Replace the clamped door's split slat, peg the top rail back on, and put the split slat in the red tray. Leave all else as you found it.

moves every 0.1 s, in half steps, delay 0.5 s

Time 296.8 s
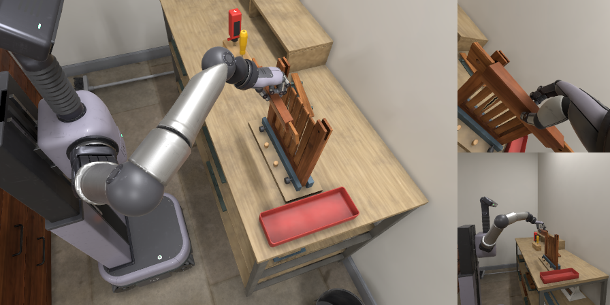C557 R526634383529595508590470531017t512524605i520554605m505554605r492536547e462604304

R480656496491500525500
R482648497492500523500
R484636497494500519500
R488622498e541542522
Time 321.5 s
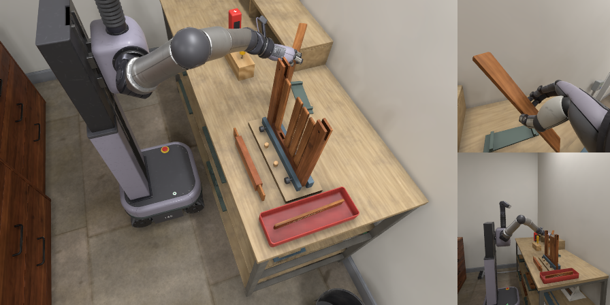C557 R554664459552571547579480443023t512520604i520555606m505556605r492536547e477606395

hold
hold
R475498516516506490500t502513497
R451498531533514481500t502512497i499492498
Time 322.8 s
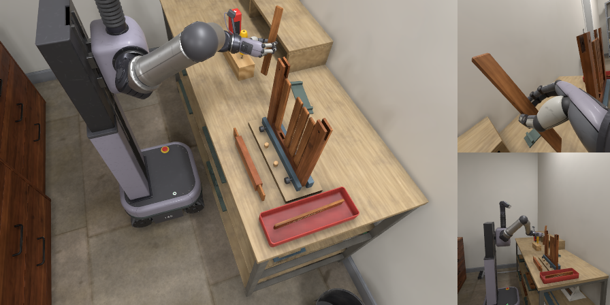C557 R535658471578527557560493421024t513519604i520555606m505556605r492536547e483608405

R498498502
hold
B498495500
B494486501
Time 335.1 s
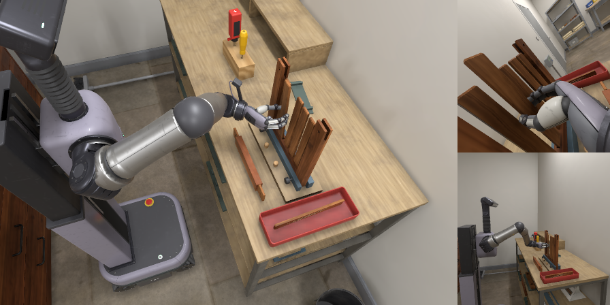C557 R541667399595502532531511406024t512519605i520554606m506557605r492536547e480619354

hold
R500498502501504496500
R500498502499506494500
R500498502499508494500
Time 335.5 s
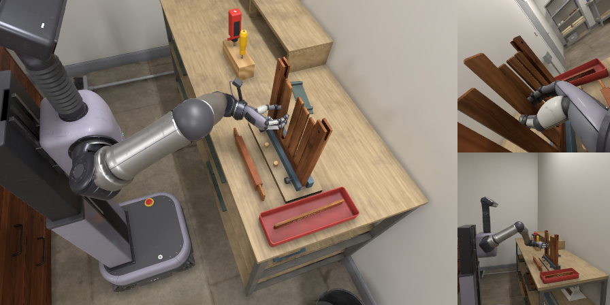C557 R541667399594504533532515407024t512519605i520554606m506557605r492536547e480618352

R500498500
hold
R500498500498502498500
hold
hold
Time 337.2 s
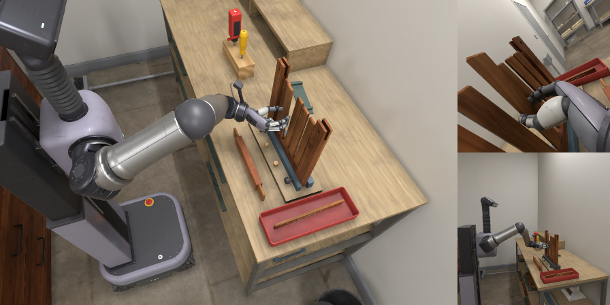C557 R542669398595501531531513406024t514519605i520554606m506556605r492536547e481620353

hold
hold
R498498502t497511498i500494498
R498492502
R500488500
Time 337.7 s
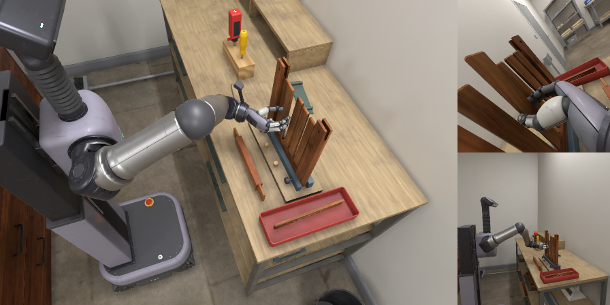C557 R543669398595501531531513406024t515519604i520554606m506556605r492536547e481621354

hold
R498490500
hold
R498496502
hold
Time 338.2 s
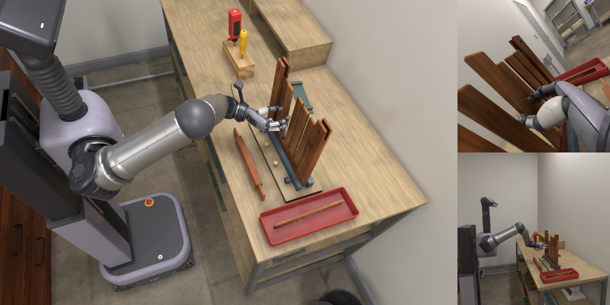C557 R542669398595501531531513406024t513519605i520554605m506556605r492536547e481621354

Rt502512498
hold
hold
R498498500506502503500
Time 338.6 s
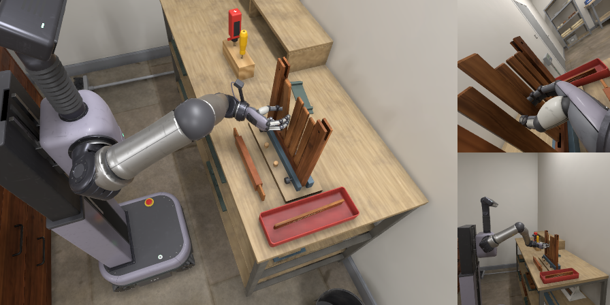C557 R543668398595501531531513406024t511519604i520554605m506557605r492536547e481620353

R498498500511502506500
R498498498513502506500
R498500498509502506500
hold
Rt503511498
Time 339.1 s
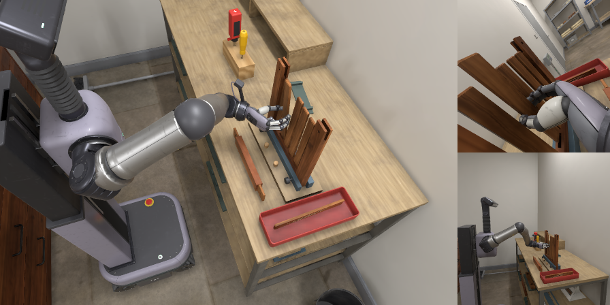C557 R543668398595501531531513406024t512519605i520554605m506557605r492536547e481620353

hold
hold
R498502502
R498504502
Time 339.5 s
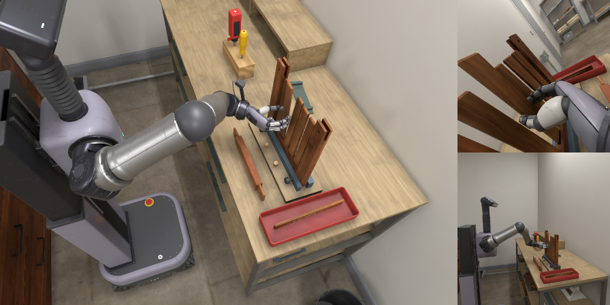C557 R543668398595503530529520406024t512519605i520554605m506557605r492536547e481620352

R498508502
R498508500
hold
R498504500
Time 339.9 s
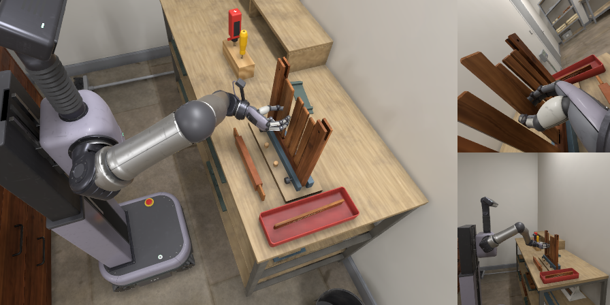C557 R543668398595503530529520406024t513519605i521554605m506557605r492536547e481620351

hold
R500502502
Rt499511497m499495498
hold
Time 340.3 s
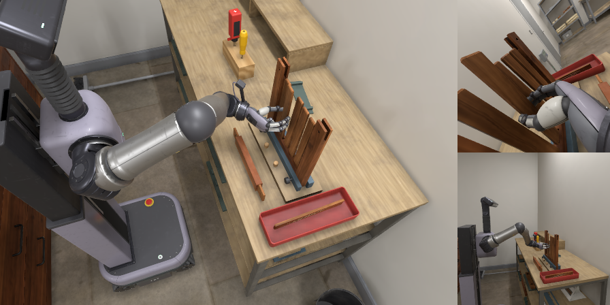C557 R543669398595503530529520406024t513519605i521554605m506557605r492536547e481620352

hold
hold
hold
R498500502
hold
R500498502
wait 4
R498500500
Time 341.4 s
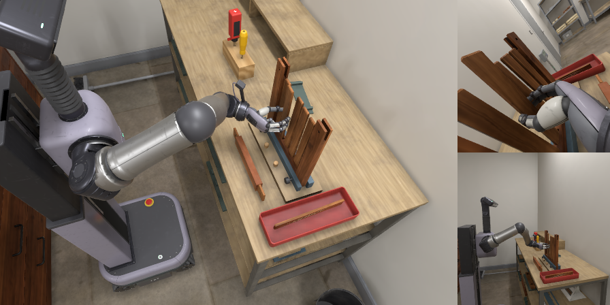C557 R543669398595503530529520406024t513519604i521554605m505557605r492536547e481620352

R498500500496500497500
R498500498
R496500499494500497500
R496500497494500497500
R498500498494500497500
hold
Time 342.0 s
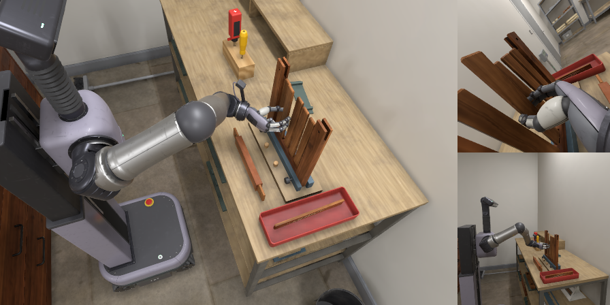C557 R543669398595503530529520406024t513519604i521554605m505557605r492536547e481620352

R498498500496500497500
R498498500t498511498m500496499
hold
hold
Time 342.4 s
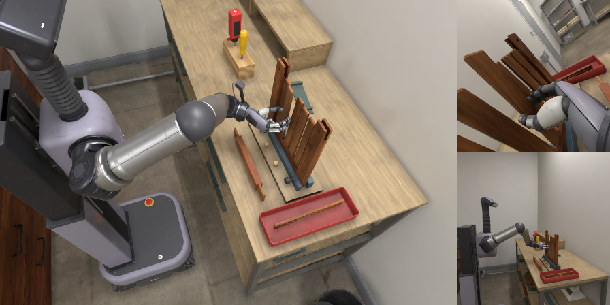C557 R543669398595502530529517406024t513519604i521554605m505557605r492536547e481620352

hold
hold
hold
hold
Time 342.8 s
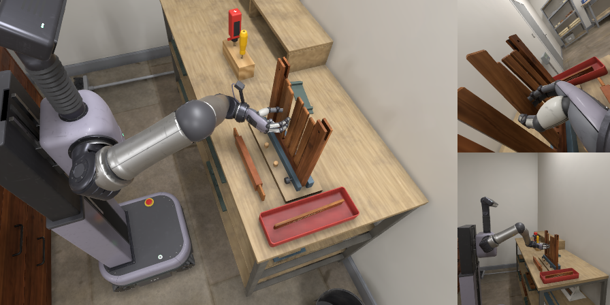C557 R543669397595502530529515406024t514519604i521554605m505556605r492536547e481620353

hold
hold
hold
R498496500498500500500
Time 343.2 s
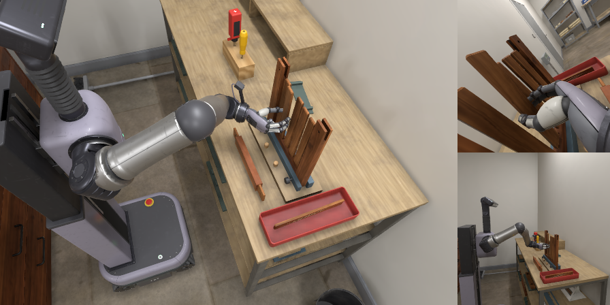C557 R543669397595502530529515406024t513519605i521554605m505556605r492536547e481620353

hold
R498498500496500499500
R500498500496500497500
R500498502494500497500
hold
R498498502496500499500
hold
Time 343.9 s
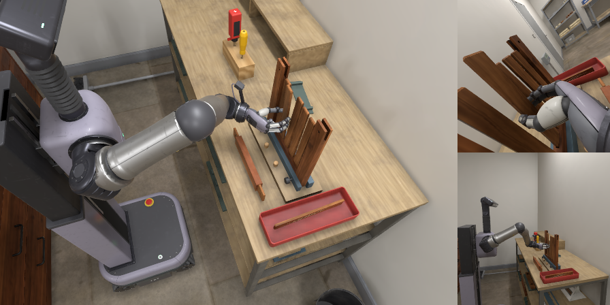C557 R543669397595502530529515406024t513519605i520554605m505556605r492536547e481620353

hold
hold
R498502500
R498504500
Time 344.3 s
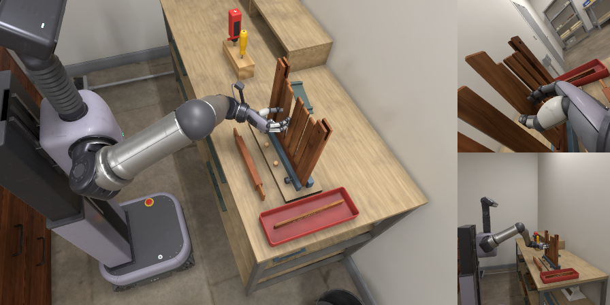C557 R543669397595502530529512405024t513519605i520554605m505556605r492536547e481620353

R498506502498500500500
R497506504496500499500
R497506504494500497500
R497504504
hold
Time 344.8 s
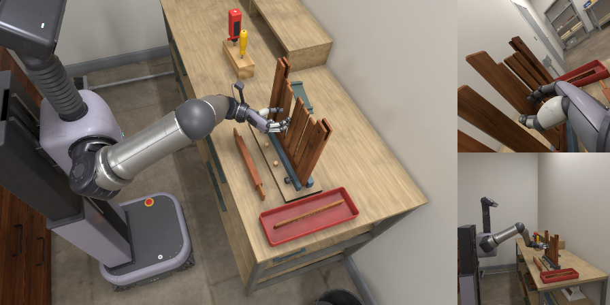C557 R543669397595502530529511405024t513519605i520554605m505556605r492536547e481620353

R498500502498500500500
hold
hold
R504506503497498506500
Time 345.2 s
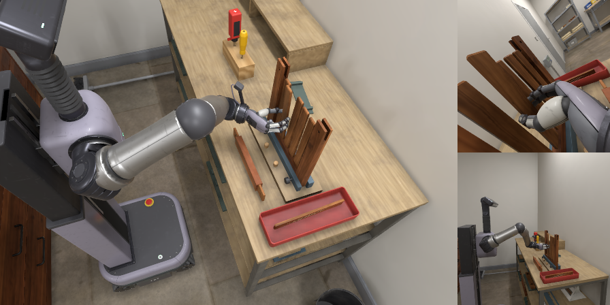C557 R543670398595502530530510405024t513519605i520554605m505556605r492536547e481621354

R509514506496496511500
R511524504496496511500
R509528504496498509500
R504524503t498511498i498494499
hold
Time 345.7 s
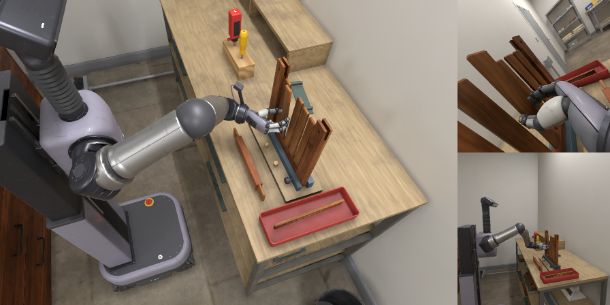C557 R542671398595502530530509405024t513519605i520554605m505556605r492536547e481622355

hold
hold
R500504500
hold
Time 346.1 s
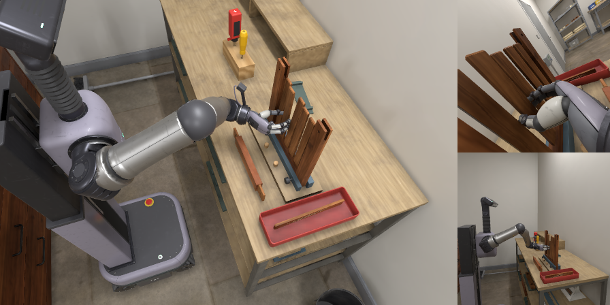C557 R544674399595508532531509405024t513519605i521554605m505556605r492536547e482623355

Rt498509498i500496498m500498499
R498504500t499503500i500498500m500499500
Rt500499500i500501500m500501500
R496502497t500498500i499502500m500502500
R493500497t500497500i499504500m500504500
R477498492t500496500i500504500m500505500
R459498488500500500500i500503500
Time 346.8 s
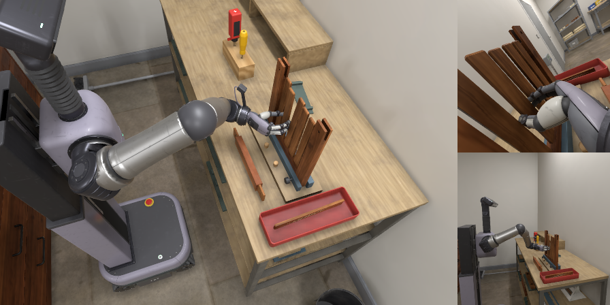C557 R544675399595508531531508405024t513519605i520554606m505556605r492536547e482624355

R434494486497498504500t500496500
R412490490490496508500t500501500i500504500r500499503
R393478505476492520500t500503500i500503500r500499504
R382466523462486531500r500499504
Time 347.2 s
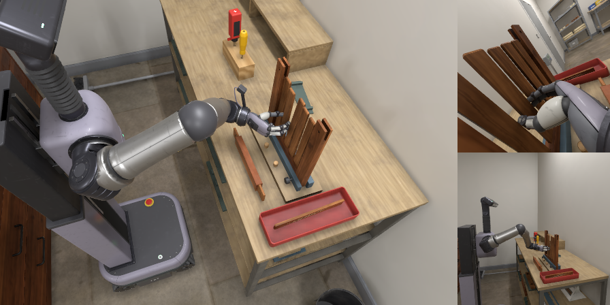C557 R544676398594509532531508405028t513516605i519557606m505557605r492536547e482623355

R386458534452480542500r500499505
R395454537447474545500r500499504
R414456535446468547500t500501499r500499504
R429458530449464545500i501499499
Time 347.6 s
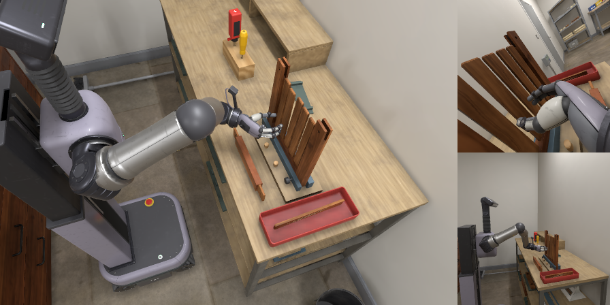C557 R535676397594511532532508405035t513513605i519560606m506561605r492536547e481620354

R447462523451460546500t500501500i501499500
R463466515453458544500
R478472508453454542500
R491480502456450541500
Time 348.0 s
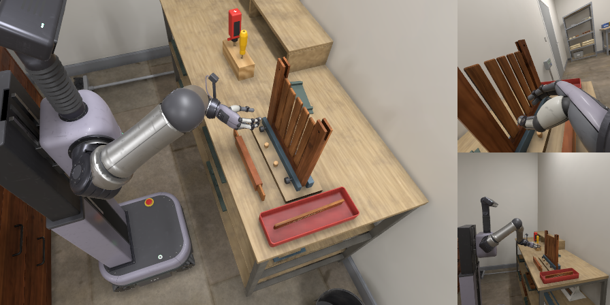C557 R518671401586536535540494409033t513516605i519562606m506561605r492534553e475611352

R503488494457448537500
R513496486459446535500
R519508477459442533500
R526518468460440531500
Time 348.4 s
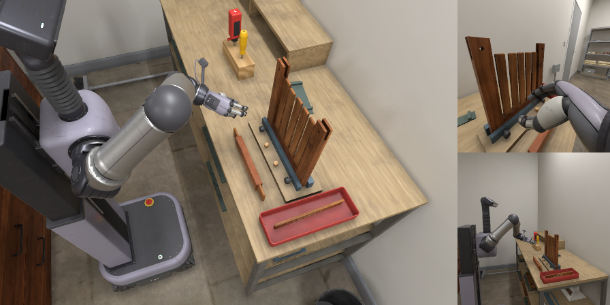C557 R508666405566566537560483422032t513517605i520562606m506561605r492534555e470603345

R530532459460438527500
R533546451461436523500
R533562441464434520500
R532576435465432516500
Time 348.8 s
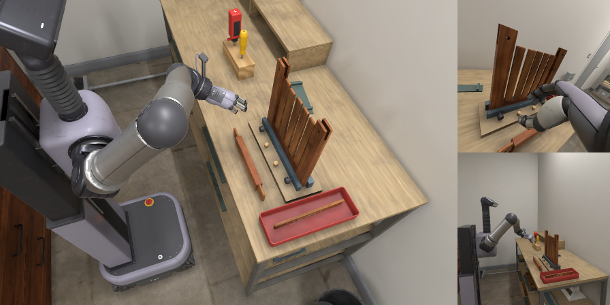C557 R507664404540586533582483446032t513517605i520561606m506561605r492534555e470602334

R530594426467432512500
R526606426470436509500
R520608439477450506500
R510600457485466503500e520552471
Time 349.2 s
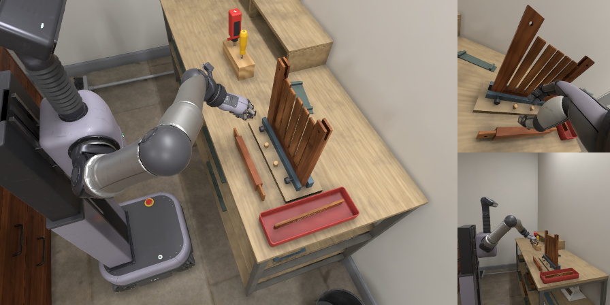C557 R510669398515596522597489479032t513517605i520561606m506561605r492534555e472606322

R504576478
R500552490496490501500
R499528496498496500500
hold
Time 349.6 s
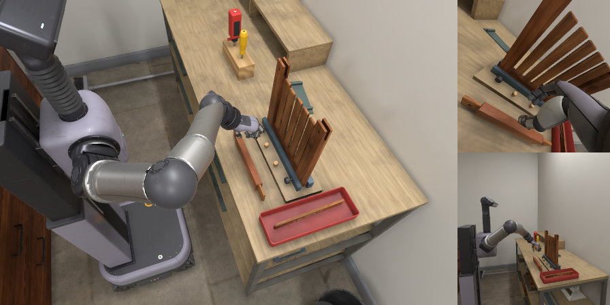C557 R515683386502600507599497517032t513517605i520561606m506561605r492534555e474614309

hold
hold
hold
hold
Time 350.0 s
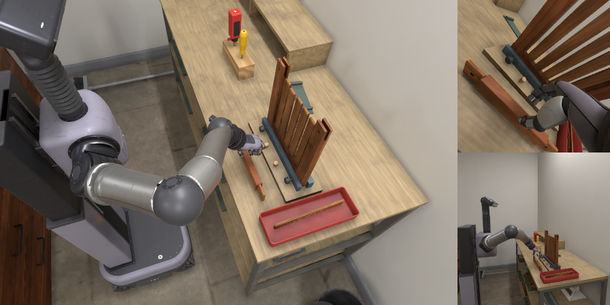C557 R517696381500600501595500531032t513517605i520561606m506561605r492534555e477621306

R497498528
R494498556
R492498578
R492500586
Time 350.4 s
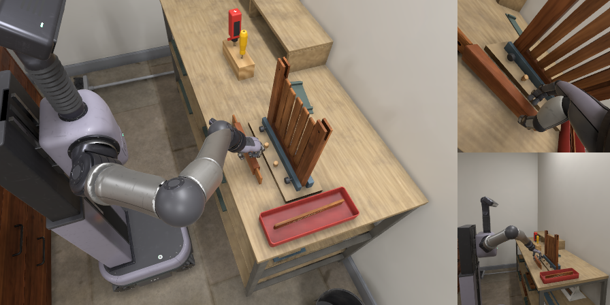C557 R517698380500600500595500532032t513517605i520561606m506561605r492534555e477622306

R491500582
R490500575
R491498557
R495498540
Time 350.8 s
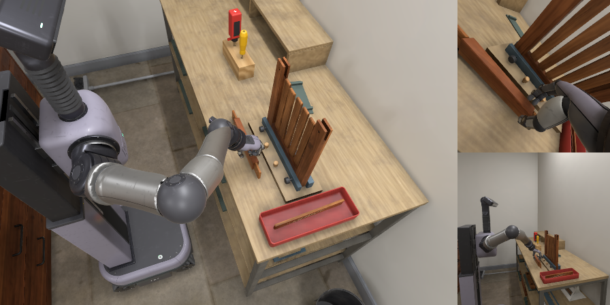C557 R516698383500600500595500532032t513517605i520561606m506561605r492534555e479621309

R496498522
hold
hold
hold
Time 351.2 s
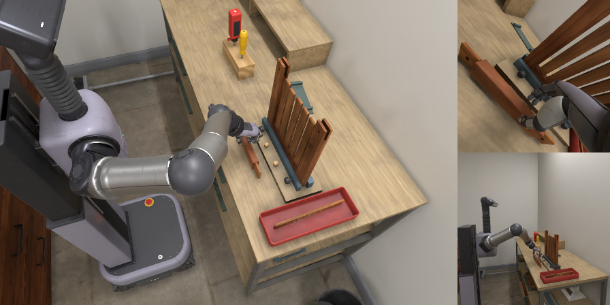C557 R515698396500600500595500532032t513517605i520561606m506561605r492534555e482620322

hold
R498518500500502500500
R498534500
R498546500e513526506
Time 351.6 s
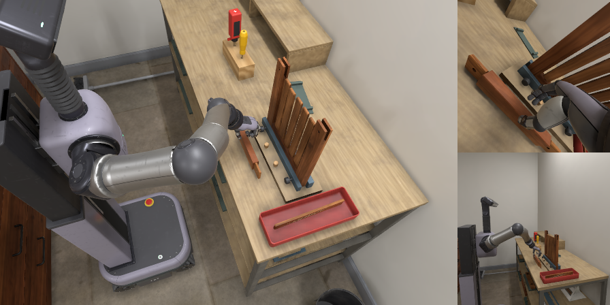C557 R515698401500600500595500532032t513517605i520561606m506561605r492534555e483619326

R500544500e513528508
R498542500e513528508
R498536502
R498526502
hold
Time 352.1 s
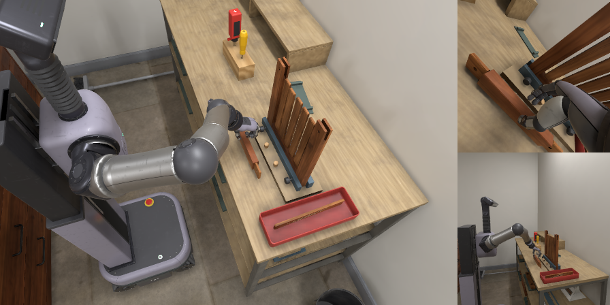C557 R515700401500600500595500531032t513517605i520561606m506561605r492534555e483620327

hold
hold
hold
Rt500505500i500494500m500496501
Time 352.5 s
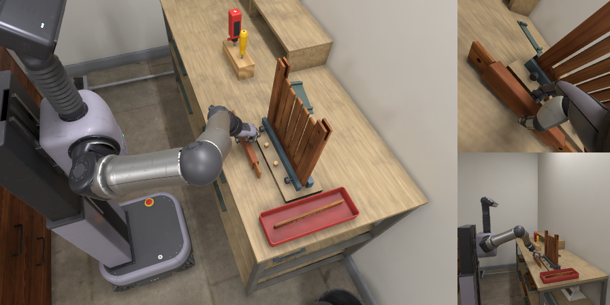C557 R515707401500600500595500531032t513517605i520561606m506561605r492534555e485624328

Rt500506500
Ri500493500m500495500
Rt500505500i500493500m500494500
Rt500505500i500498500m500494500
Rt499500500m500494500
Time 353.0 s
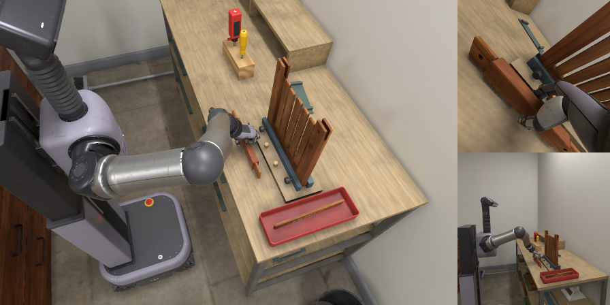C557 R515709401500600500595500531032t513517605i520561606m506561605r492534555e486626329

Rt500505499i499495499m500498499
Rt500510497i499492498m499496498r500500499
Rt501515495i499491497m499495496r500500497
Rt501515495
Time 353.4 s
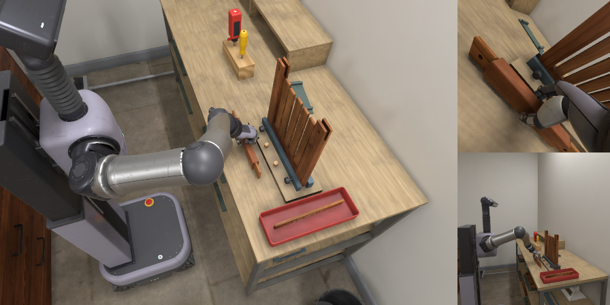C557 R515709401500600500595500531020t513523605i521555606m506556606r492534555e486626329

R498496502
R498476502t501514496m500495498r500500498
R500450500500500498500r500500498
R503412494501500494500
R508382487504500491500t502514496m500494498r500500498
